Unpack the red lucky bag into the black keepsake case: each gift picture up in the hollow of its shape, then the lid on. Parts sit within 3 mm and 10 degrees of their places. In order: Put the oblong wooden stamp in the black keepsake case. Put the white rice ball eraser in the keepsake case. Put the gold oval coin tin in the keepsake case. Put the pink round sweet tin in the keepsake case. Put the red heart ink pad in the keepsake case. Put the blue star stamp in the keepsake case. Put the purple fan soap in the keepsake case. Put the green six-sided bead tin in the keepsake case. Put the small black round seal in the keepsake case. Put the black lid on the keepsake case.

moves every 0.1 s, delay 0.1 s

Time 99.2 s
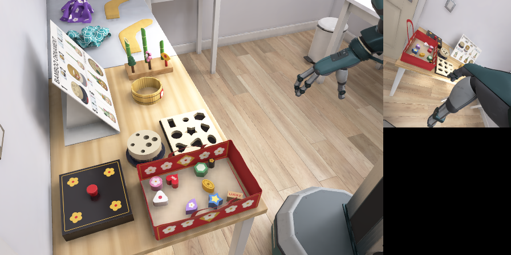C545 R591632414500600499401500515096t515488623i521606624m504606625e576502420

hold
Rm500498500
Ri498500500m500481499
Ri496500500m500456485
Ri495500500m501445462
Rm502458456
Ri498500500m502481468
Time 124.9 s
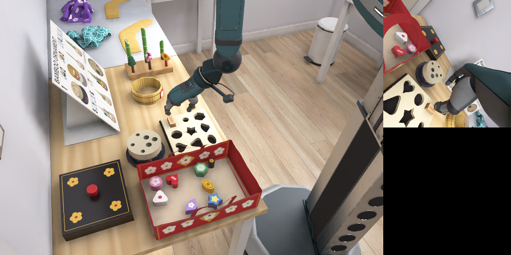C545 R492653418486595529406496467033t515514624i516580626m507543574e529514414

R516478452501487500500
R515481451502486501500
R514484449502485501500
R512488447502484501500
R510493447503483501500
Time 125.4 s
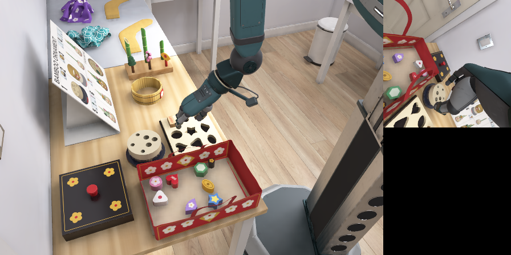C545 R500642393477593527417496444033t515514624i516580626m507543574e532504396

R506500447503483502500
R501508447503483503500
R493519452503485503500
R486529460503488503500
R480537472503491504500
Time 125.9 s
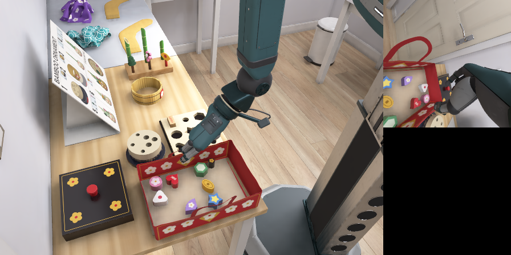C545 R500645369466591525436497424033t515514624i516580626m507543574e536508381

R475541483504493505500
R472543493504495505500
R471543501504497505500
R472541506504498505500
R474537509504498505500
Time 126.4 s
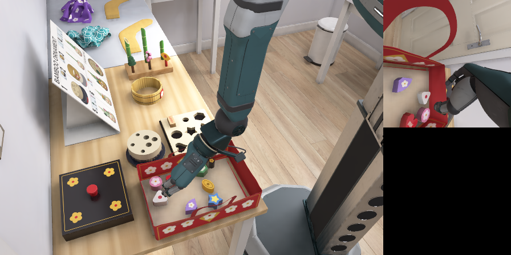C545 R484669362455585528446499416033t515514624i516580626m507543574e536538380

R480530509503499504500
R487522507502499503500
R493512505
R498504503501500501500
hold
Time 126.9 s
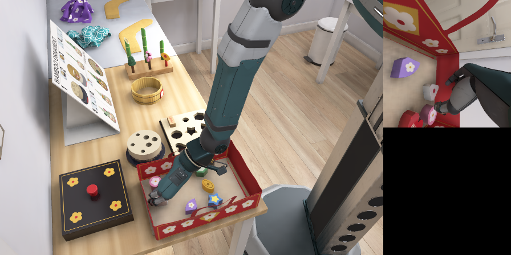C545 R477681365451581531447500415033t515514624i516580626m507543574e537551383

R500500500
R500502500
R500509500
R500516500499501500500
R500517500
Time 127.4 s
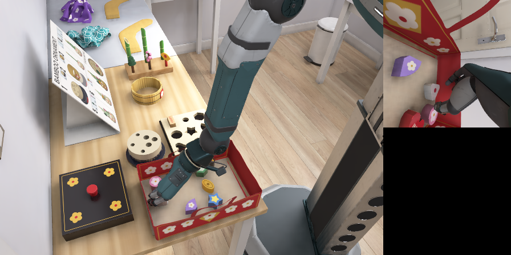C545 R476683365450581531447500415033t515514624i516580626m507543574e539555384

R500514500
R501508500
hold
hold
Rt500506500i500495500
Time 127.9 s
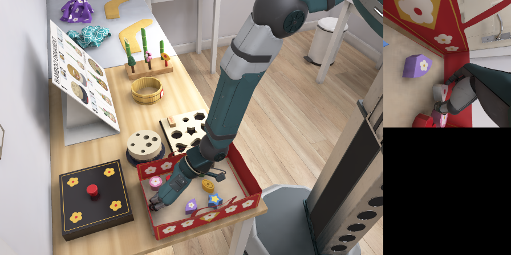C545 R476688365451581531447500415033t515514624i516580626m507543574e541559385

hold
Ri500495500
Rt500504500i500495500
Rt500504500i500495500
Rt499500500i500498500
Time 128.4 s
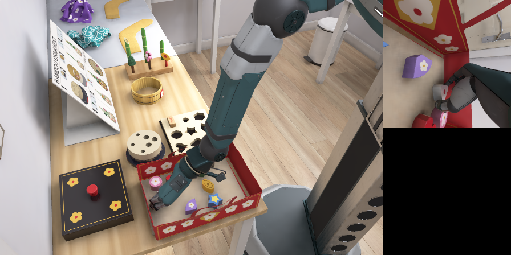C545 R476688365451581531447500415024t515519624i516574626m507543574e541559385

Rt500504499i500495499m500500498
Rt500507499i500493499m500500497
Rt501507499m500500497
Rt501508499i501493499m500500497
Rt501509499i501492499m500500497
Rm500500497
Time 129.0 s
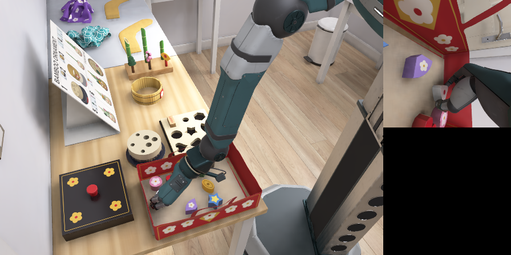C545 R476688365451581531447500415023t515520624i515572626m507543571e541559385

Rm500500497
R500498500
R503489500499501499500m500500497
R508479500497502498500
R519473501494505497500
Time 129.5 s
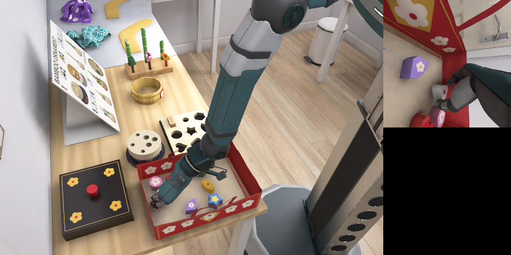C545 R477685365452582530446499416023t515520624i515573626m507543566e540557384

R531470503491508496500t500508499m500501498
R538468506490509495500
R541467509491508495500
R541467512492507496500
R541467515494506497500
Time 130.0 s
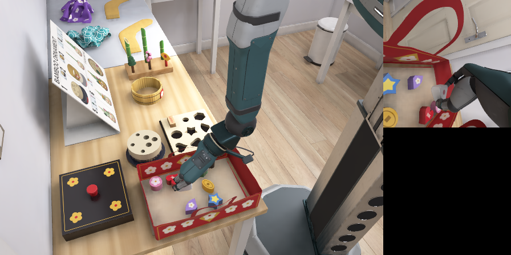C545 R498667368462590522434490425022t515521624i515572626m507544564e535532381

R539468519495506498500
R538469523496506498500
R535471529498506499500
R531474535500507500500
R523480542501509500500
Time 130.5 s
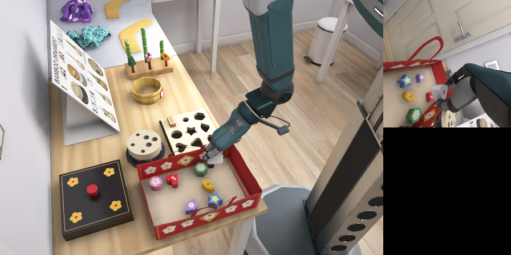C545 R516652379466592520427488433022t515521624i515572626m507544564e533520383

R515488548502510501500
R502500550504511502500
R491513549505510502500
R483525544506508502500
R478533537508504502500
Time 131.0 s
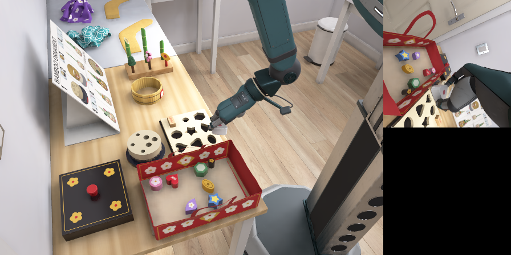C545 R518651403468590530416489446022t515521624i515572626m507544564e529520401

R476538530510500502500
R477541524511497502500
R480543517512494502500
R484542511512493502500
R490535505509493502500
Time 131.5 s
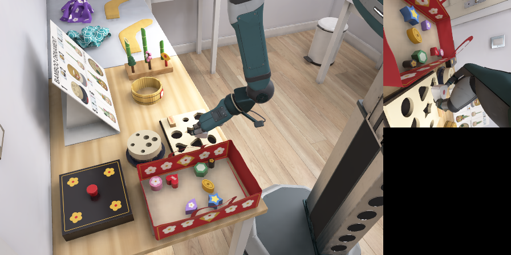C545 R506675417462580546420497440022t515521624i515572626m507544564e531544413

R496525501507495502500
R499513500504497501500
hold
hold
hold
R499500500497503497500
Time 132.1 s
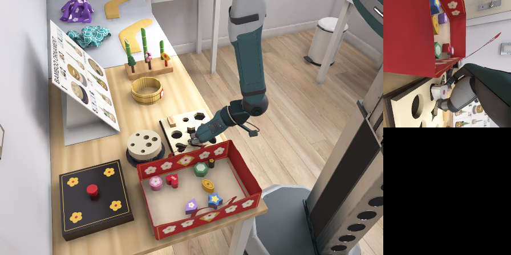C545 R504681418458576550423499436022t515521624i515572626m507544564e533551413

R498501501493506495500
R497501502491508494500
R497501503491509494500
R497502502494506496500
R499504501496504497500
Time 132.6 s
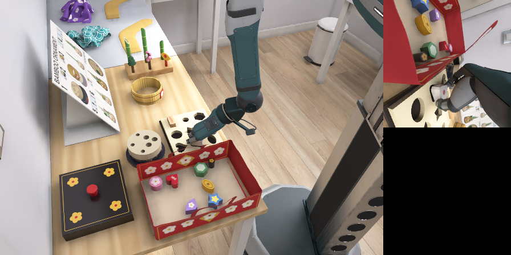C545 R504682419470585544416499445022t515521624i515572626m507544564e532548414

R500506499
R501507499t501506499i500494499
Rt501502500i500498500
R500503500t500499500i500502500
R500502499t501496500i501505500
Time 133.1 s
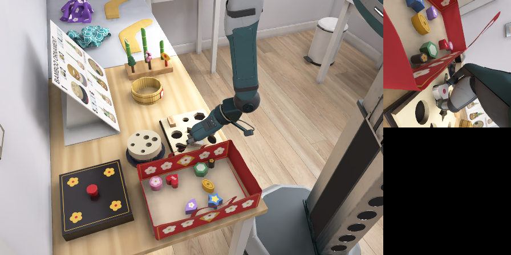C545 R504684419474587542414499448021t514521624i515571625m507544564e532549415

Rt500494500i501506500
Rt501492500i501508500m500499505
Rt500496500i500505500m500500506
Rm500500506
Rm499500506
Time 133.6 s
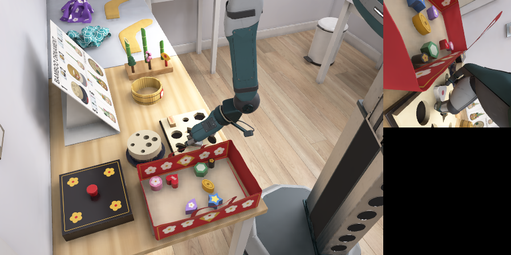C545 R504685419474587542415500448033t515514624i516579626m507544568e532549415

hold
hold
R501489500
R504478499t500505500i499495500m500500501
R512472497500499501500
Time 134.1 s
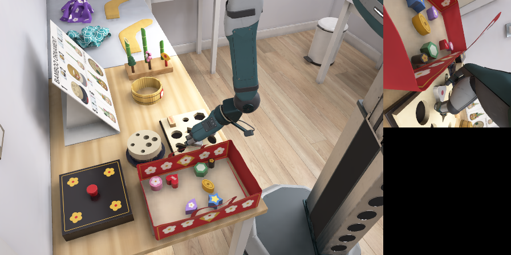C545 R504683418474587542415499448033t515514624i516580626m506544574e532548415

R520472494500498501500t500505500i500495500
R529470488500497500500t500504500i500496500
R535470482499496499500i500496500
R536476473498493499500
R532484465498491498500t500503499i500495499m500500499
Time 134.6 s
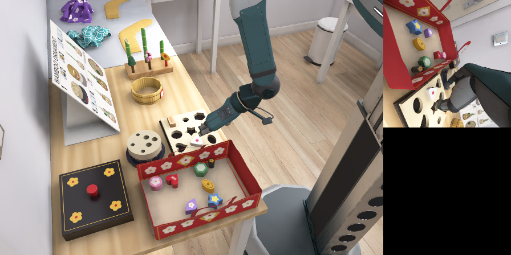C545 R518666412471587540418499443023t515520624i515573626m506543574e529533407

R522496457498489498500t500501500i500499500m501500500
R511507453498488498500
R497516452498489497500i500502500m500500501
R485521455497491497500
R477524460497494497500
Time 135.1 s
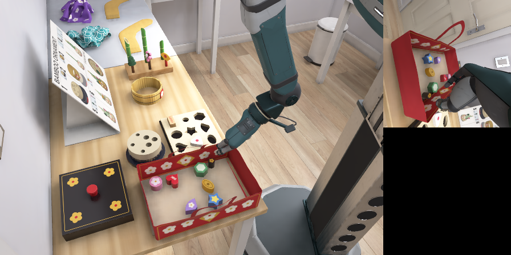C545 R524667391468589531429499429021t515522624i515572626m507543574e532534391

R475525467497497497500
R479523477498499497500
R487519487
R494511493
hold
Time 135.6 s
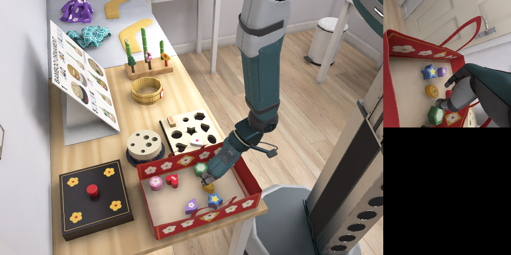C545 R513680376471592527433500426021t515521624i515573625m506543574e536543383

R500500499
hold
R500501500
R500509500
R500517500499501500500
R500518500
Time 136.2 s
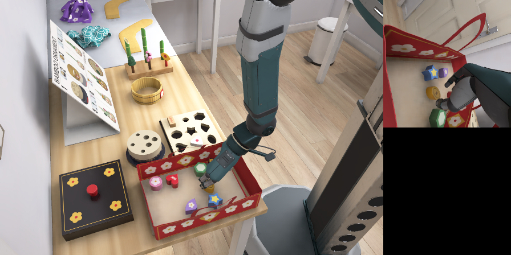C545 R513683376471592526433500426021t515521624i515573625m506543574e536546383

R500514501
R500507500
hold
hold
R500500500t500505500i500496500
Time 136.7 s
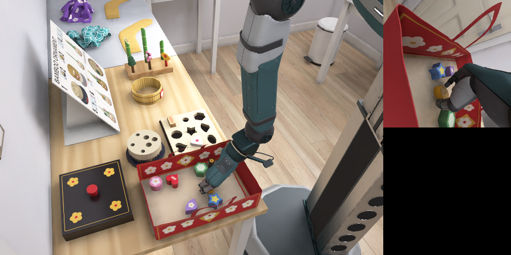C545 R513688376471592526433500426021t515521624i515573625m506543574e537550383

hold
Rt500505500i500496500
Rt500504500i500496500
Rt500504500i500496500
Rt500504500i500496500
Rt500502499i500498499
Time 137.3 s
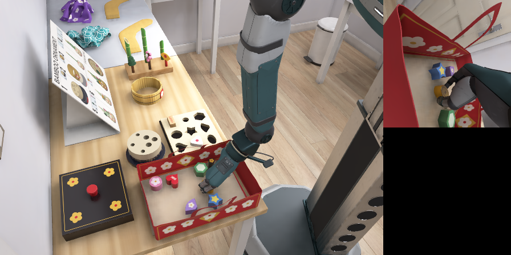C545 R513688376471592526433499426012t515528625i515567626m506543574e537550383

Rt500505498i500494498m500500498
Rt501506498i501493498m500500497
Rm500500497
Rt500506499m500500497
Rm500500497
Rm500500497
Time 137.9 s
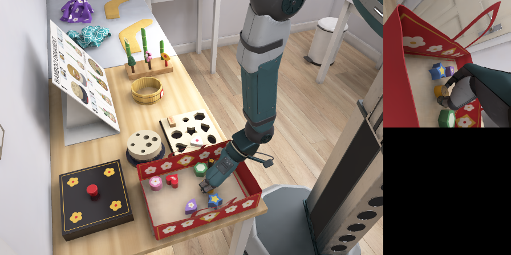C545 R513688376471592526433499426012t515528624i516566625m506543571e537550383

R500498500
R501487501m500500497
R503474503500501499500
R509464509500502499500
R516459517499504500500m500500497
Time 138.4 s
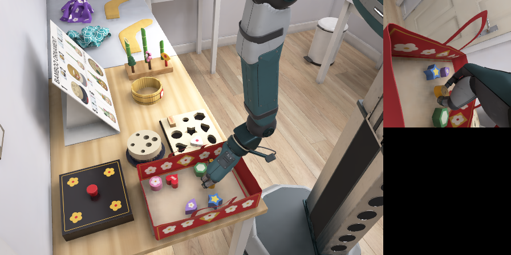C545 R514680377472592526432500427012t515528624i516566625m506543566e536545383

R521460526499507500500
R523465534499509499500
R520470540499511499500t501507499m500501499
R514475545499514499500
R503487550500516499500
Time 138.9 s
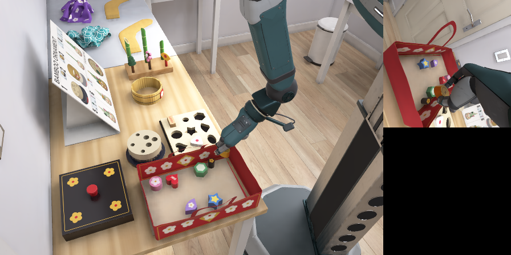C545 R525660395478593528420499440012t515529624i516566625m506544563e530526395

R492501553500517499500
R485516549500516500500
R484528543500514500500
R488537534500511499500
R491539526500508500500
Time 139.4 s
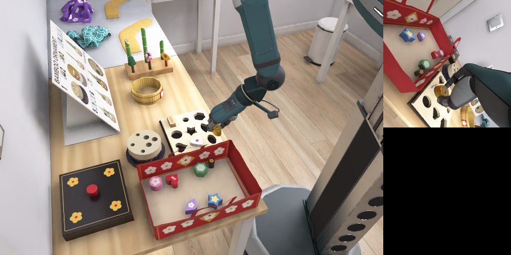C545 R519670418487594532407499464012t515529625i516566625m506544563e529534416

R495533516
R498525508501502500500
R500513503
R500504501500500500500
R500500500
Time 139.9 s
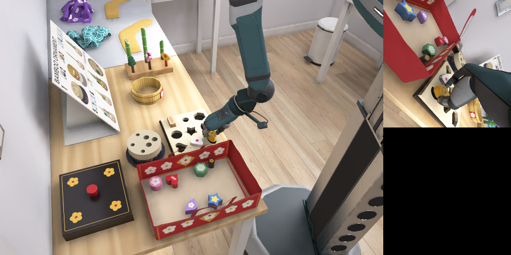C545 R518681422488594533405499467012t515529625i516566625m506544563e531544420

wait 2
R500503500501499500500
R501507500502497501500
R501509499
R500508499t501505498i500496499
Rt500502500i500499500
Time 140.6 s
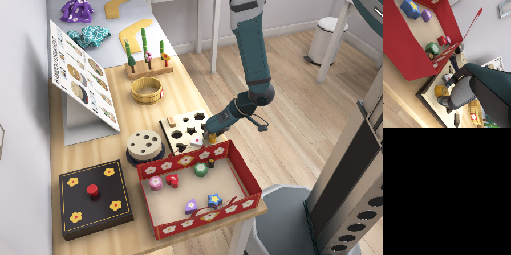C545 R518684422487593534406499465012t515529624i516566625m506544563e532548420

R500501500t500499500i500501500
Rt500497500i500503500
Rt500496500i500504500
hold
Rt500496500i500501500m500499504
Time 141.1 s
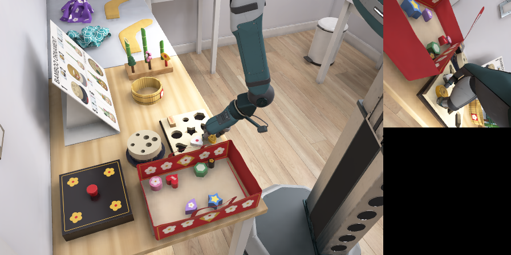C545 R518685422487593534406499465017t515525624i515570625m506544563e532548420

Rm500500506
Ri500501500m500500506
Ri500501500m500500506
Rm500500505
Rm500500502
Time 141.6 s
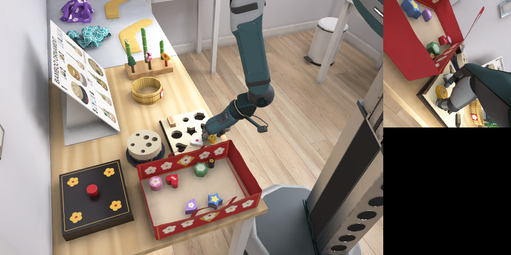C545 R518685422487593534406499465021t515522624i515572625m506544571e532548420

Rm500500502
R500498500
R500488500
R500475499499501500500
R500461496498502500500
R501453493497502500500t500495500i500505500
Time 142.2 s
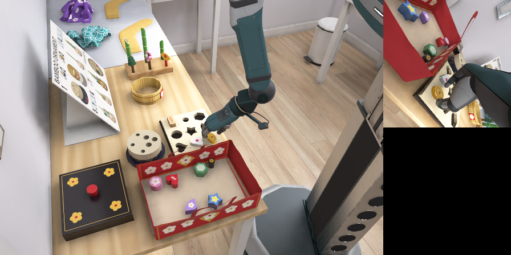C545 R518679422487593534406499466021t515522624i515572625m506544574e531543420

R503450486495501500500
R503452478494501499500
R502457469493499499500t500498500
R500462462493497498500
R498470456492497498500
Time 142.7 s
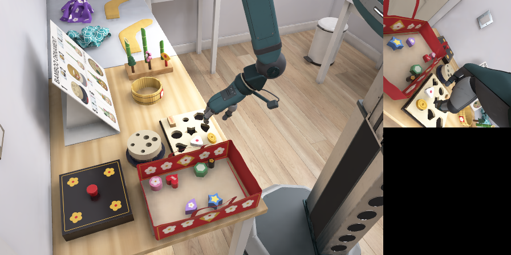C545 R519652410488596524406496467028t515517624i515577625m506544574e529514409

R495478451491497497500
R492487448491497497500
R488494446491498496500
R484502447490500496500
R480509450490503496500
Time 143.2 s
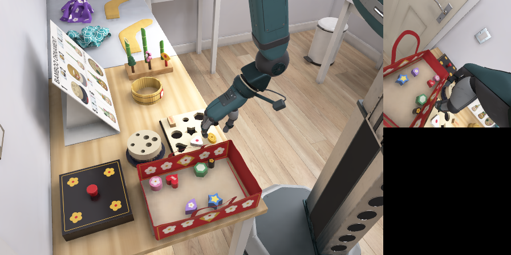C545 R516644386492599509407496463028t515517624i515577625m506544574e533505393

R475516455489505497500
R471522461489507497500
R466528470489510497500
R463532481489513497500
R463534495490515498500
